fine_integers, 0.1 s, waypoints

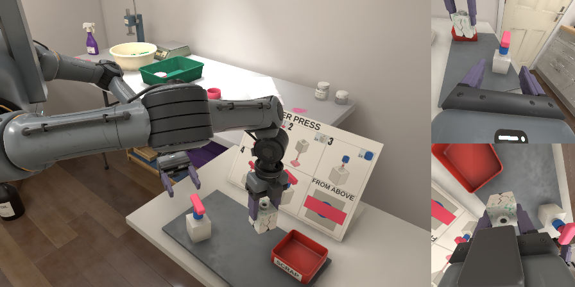R 589 -253 126, -1 0 -100, -100 -7 1, 53. L 423 -70 107, 8 -96 -26, -100 -9 0, 74. Base. Camera 246 -804 741, 30 79 -54, 94 -35 0
58881,-25281,12555,23002,-21386,-116,5349,42264,-6998,10705,14688,-13489,11310,7387,0,0,0

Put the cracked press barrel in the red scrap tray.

61721,-29924,12579,23027,-21427,22,4352,42289,-6970,10751,14650,-13479,11212,7387,3,7,5
